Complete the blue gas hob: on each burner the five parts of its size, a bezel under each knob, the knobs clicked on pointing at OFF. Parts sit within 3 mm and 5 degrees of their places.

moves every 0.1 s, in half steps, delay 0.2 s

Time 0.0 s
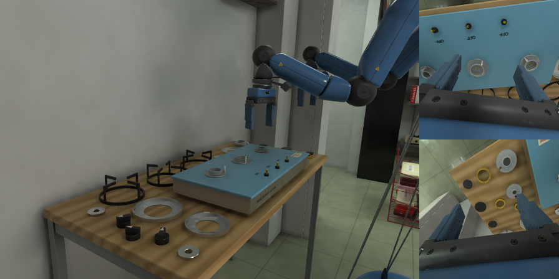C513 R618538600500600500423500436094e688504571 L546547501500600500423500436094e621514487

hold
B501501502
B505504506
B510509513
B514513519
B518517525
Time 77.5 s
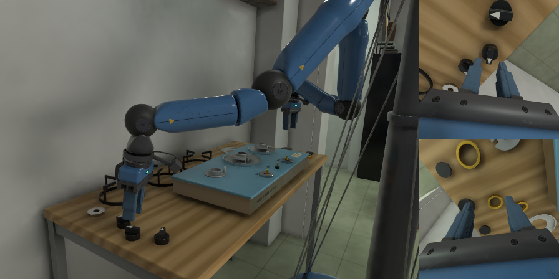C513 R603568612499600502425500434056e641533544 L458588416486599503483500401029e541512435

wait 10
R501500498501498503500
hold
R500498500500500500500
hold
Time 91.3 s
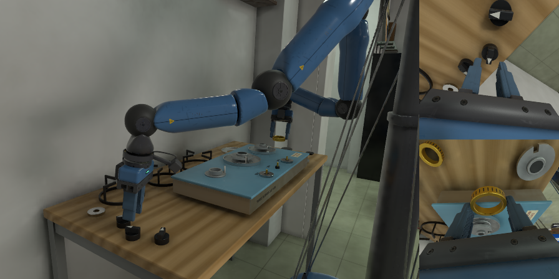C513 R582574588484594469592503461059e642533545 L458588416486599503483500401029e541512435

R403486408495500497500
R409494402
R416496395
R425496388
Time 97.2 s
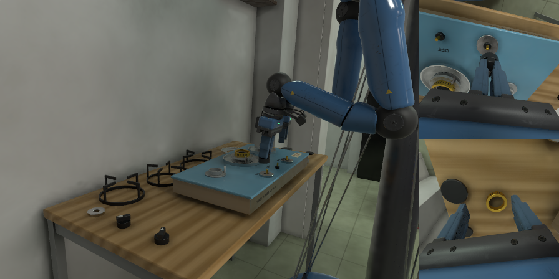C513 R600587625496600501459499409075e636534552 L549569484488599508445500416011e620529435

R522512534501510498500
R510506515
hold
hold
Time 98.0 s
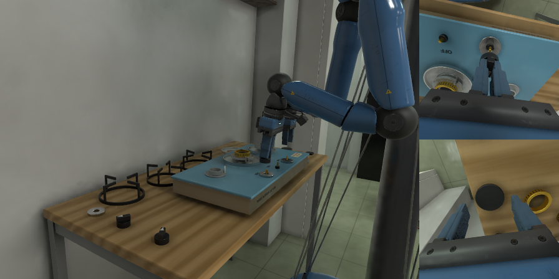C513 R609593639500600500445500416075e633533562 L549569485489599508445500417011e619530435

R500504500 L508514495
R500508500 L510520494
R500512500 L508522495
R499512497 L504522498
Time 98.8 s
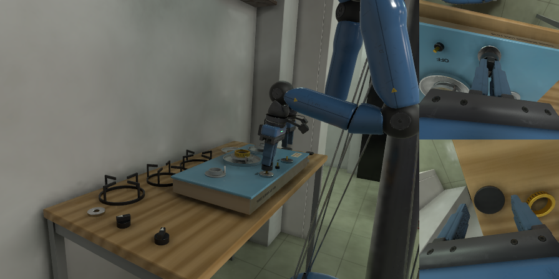C513 R609596639500600500445500416075e633533562 L551575484489599508445500417011e622528433

R498510499 L500516500
R500512500 L500518500
R500514500501500498473 L500524500
R498512499 L500526500
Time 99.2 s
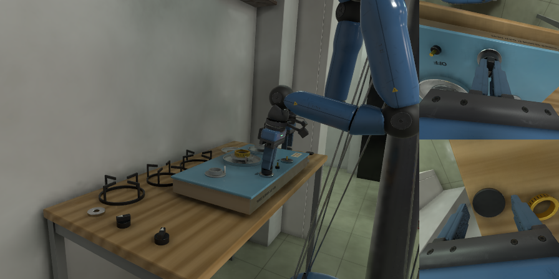C513 R609599638500600500445500416075e633533562 L551578484488599508445500417011e622528433

L500528500
R497500501 L500522500
L501514498
L501506498
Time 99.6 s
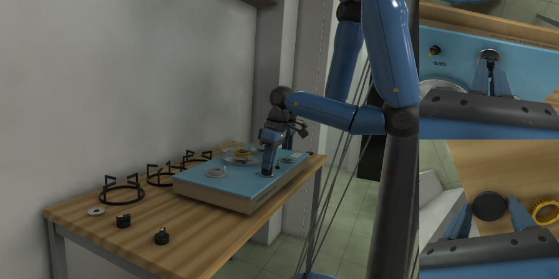C513 R609601638500600500445500416058e633533562 L551578484488599508445500417011e622528433

L502498501
L502494501
hold
hold
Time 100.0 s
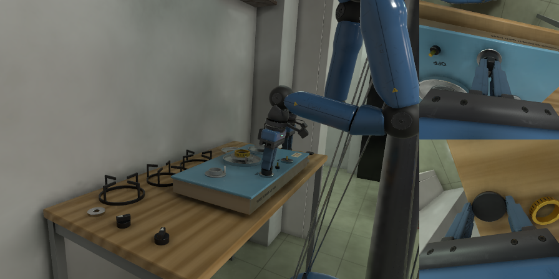C513 R609601638500600500445500416058e633533562 L551578484488599508445500417011e623528433

hold
hold
hold
L500498500500500500513
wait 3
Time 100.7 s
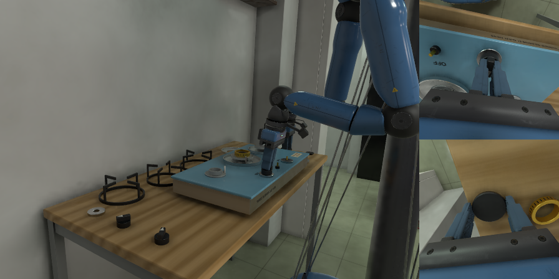C513 R609601638500600500445501416058e633533562 L551578484488599508445500417011e623528433

hold
hold
R500498500 L503498499
R499486497 L501486498
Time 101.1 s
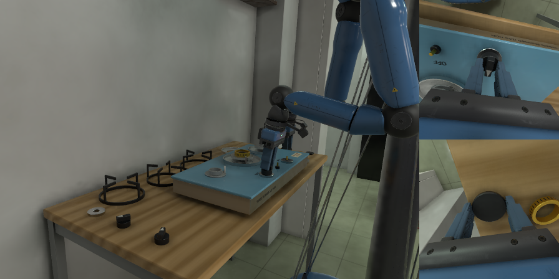C513 R609601638500600500445501416058e633533562 L551578484488599508445500417024e622528433

R493470491 L498472496500500500505
R478456471 L487462487500502500500
R463446448 L471462471501506498500
R448446423 L445478447499514497500
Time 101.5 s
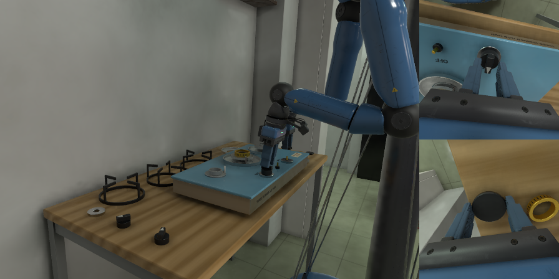C513 R608598638500600501445501416058e633533561 L551575484488599508445500417029e622528433

R433450405 L424496427497522498500
R427454399 L412512418495532497500
R427456399497500501500 L406522412495538497500
R427456399 L404528411495542497500
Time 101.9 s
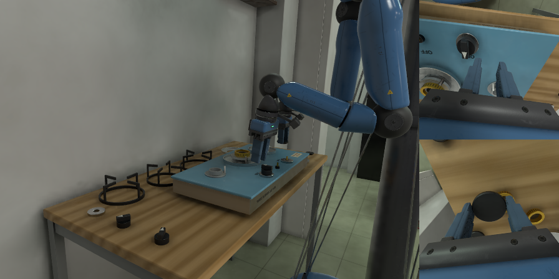C513 R597587622501600501445501416058e636534552 L540570473490599509437500423029e619531444

R427456399 L405528409495544497500
R428456397 L405528409492546498500
R428458397 L405528409492548498500
R427466396 L405528409494548499500
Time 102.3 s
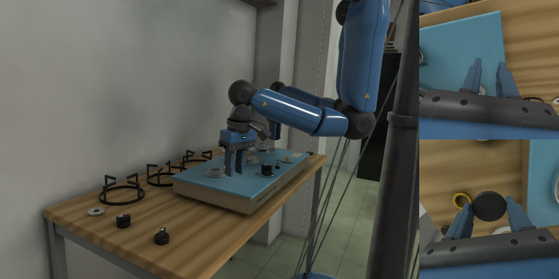C513 R581577600501600501445501416058e641533548 L519575453496600508416501446029e600534451

R423476394 L405530409493546500500
R422484393499500502500 L404530411493542500500
R423490391498500503500 L406530412493538500500
R423494391 L414526421495530501500
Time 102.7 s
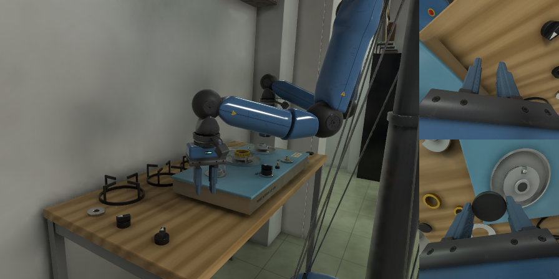C513 R565569577501600501445501416058e637534551 L499582433500600505402501479029e577531447

R423494391 L426522433495524501500
R423492391498500499500 L449516453496516502500
R423492394 L470508473497508501500
R431492405 L486504489
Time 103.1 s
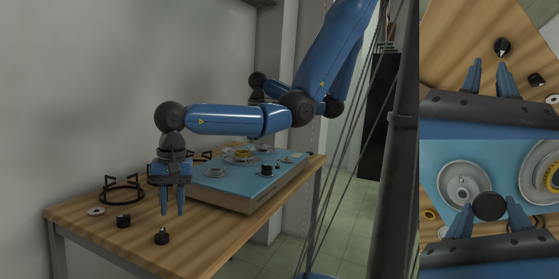C513 R549568553500600501445500416058e625533552 L480587416501600501400501503029e556523438

R443494420
R459496443 L500500500499500502500
R474496466 L502498501
R488496486 L502498501
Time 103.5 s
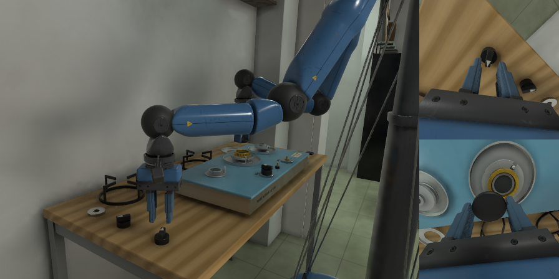C513 R534566532500600501445501416058e610529546 L476589412501600500400501506029e551519436

R496498495
hold
hold
R513508494 L500514500500504500500
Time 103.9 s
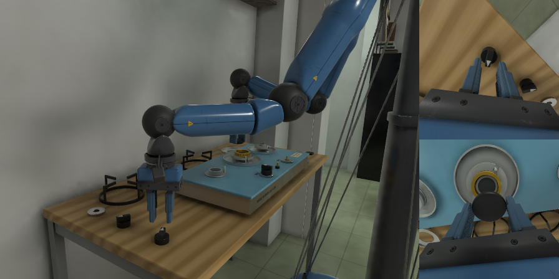C513 R531566527500600500445500416058e606528544 L476589412500600500400500506029e551520436

R524520486 L500530500500506500500
R525528485 L502534501500504500500
R519530488 L502532501500504500500
R510528494 L503526499
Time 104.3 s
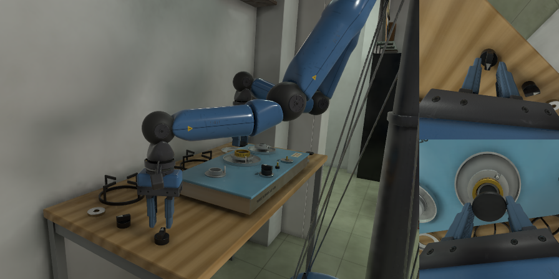C513 R534569525500600500445500416058e609529544 L476593412500600500400500509029e550519436

R503522499 L500518500
R500512500 L498510499
L500502500
hold
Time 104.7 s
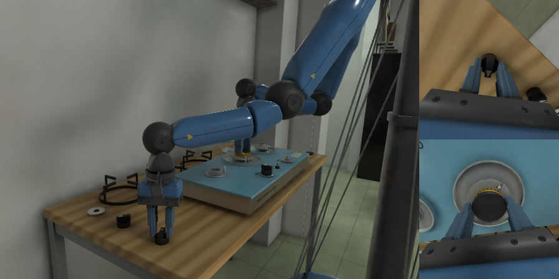C513 R536575524500600500445500416058e612530545 L476598412501600500401501510029e549518436

R500502500500500500512 L500498500500500500471
L500500500
hold
hold
hold
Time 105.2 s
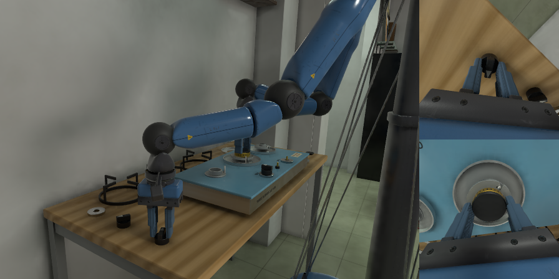C513 R536575524500600500445500416058e612530545 L476598412501600500401500510021e549518435

hold
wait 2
R501484505 L502486504
R502470515500500500460 L508470510
R505466543500500500460 L527458530500496500500
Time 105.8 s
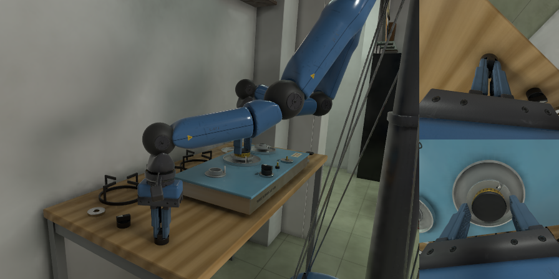C513 R536575524500600500445500416070e612530545 L476598412501600500401500510011e549518435

R507468574500500500460 L547452554500490500500
R510482608500500500460 L565448575500484500500
R512498628500500500472 L577448590500480500500
R513514635 L581448595501478498500
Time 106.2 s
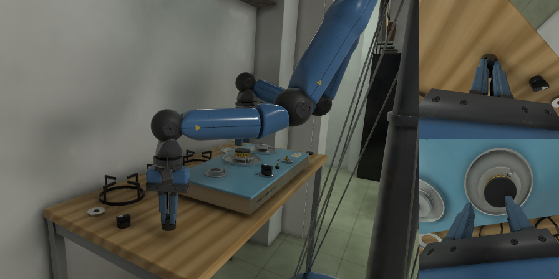C513 R536568533500600500445500416048e612530547 L481590418500600500400500507011e558524440

R511524634 L581450595501474498500
R510528632 L581456595501472498500
R512530633 L583462596503470499500
R511530634 L586468598503470499500
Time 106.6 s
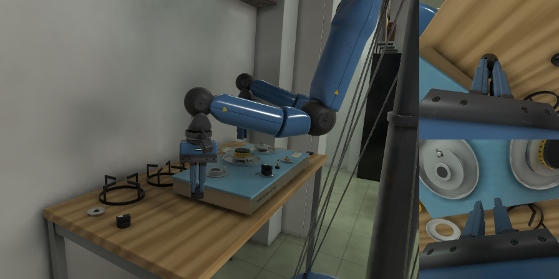C513 R539571563500600499445499416020e616531554 L498578438499600499401499490011e577531449

R511530634 L587474600501468498500
R510534632 L586476602501466498500
R510540632 L584476601503466499500
R510542629 L585478599505468503500
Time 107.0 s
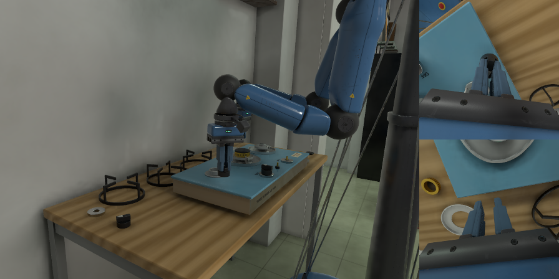C513 R541577592500600499445499416020e614530561 L517571459499600499406499467011e594534451

R509544626 L586482602505468503500
R509540615 L586490602504468500500
R508534600 L586498602504468498500
R505524570 L588502603505470496500
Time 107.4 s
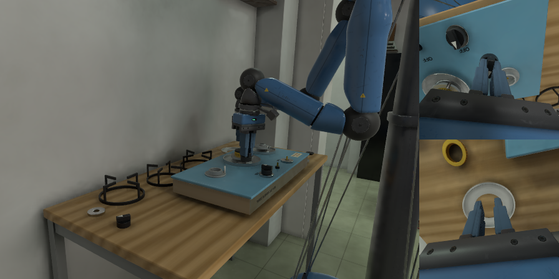C513 R544587620500600499445499416020e608526573 L535566482497600501417498444011e605533447

R502514543 L589506601503472495500
R500506519 L589510601500474496500
L588512599500476496500
L580512589500482496500
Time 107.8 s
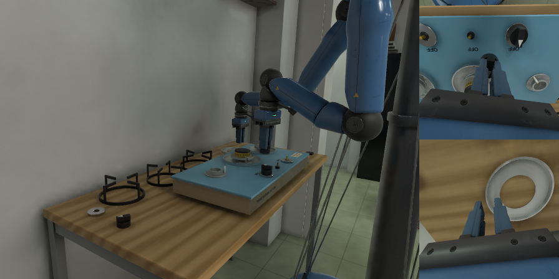C513 R545592636500600499445499416020e603521583 L554566504498600501432500427011e603533444

R500500500 L566512576499486497500
L546508555499490497500
L528506535501494498500
L513504517
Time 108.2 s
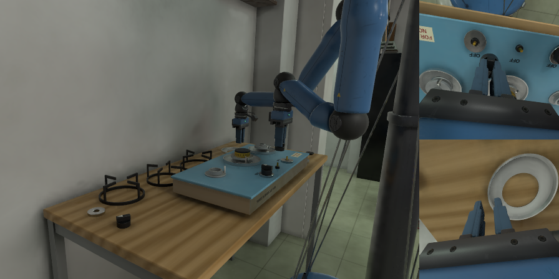C513 R545593637500600500445500416020e603521583 L571569523499600500443499418011e597534451

hold
hold
hold
R500504500 L510508494
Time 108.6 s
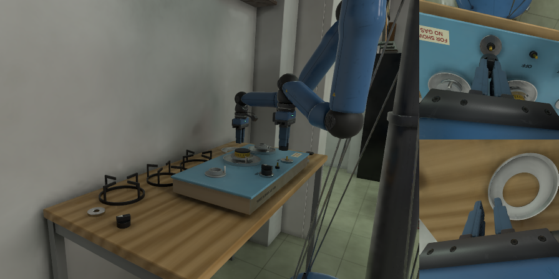C513 R545593637500600500445500416020e603521583 L575569528500600500445500416011e596534454

R500510500 L518516490
R499512497 L518520490
R499512497 L513524489
R501512498 L507524492
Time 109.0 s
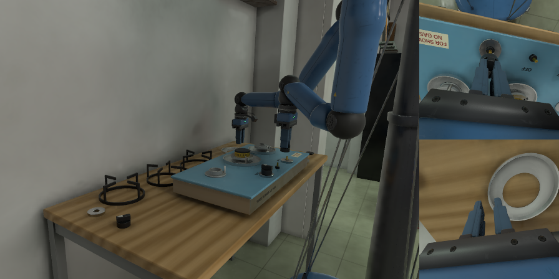C513 R545594637500600500445500416020e603521583 L577571527500600500445500416011e597534452

R501514498 L503522499
R500516500 L500518500
R500514500 L500516500
R500512500 L500516500
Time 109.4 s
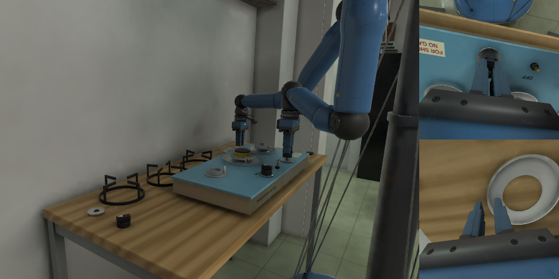C513 R545597637500600500445500416020e602521583 L579576525500600500445500416011e598534449

R500510500 L500516500
R501512498 L500520500
R500514500500500500479 L500526500
R497512501 L500528500
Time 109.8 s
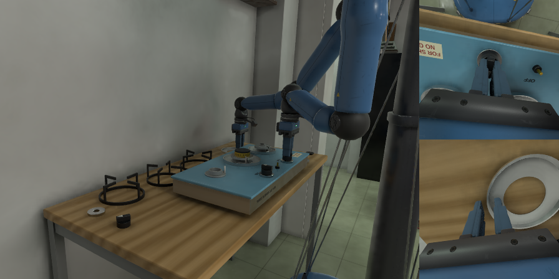C513 R545600636500600500445500416020e601520584 L579579526500600500445500416011e598533449

hold
R498502503 L501520498
L501512498
L501502498
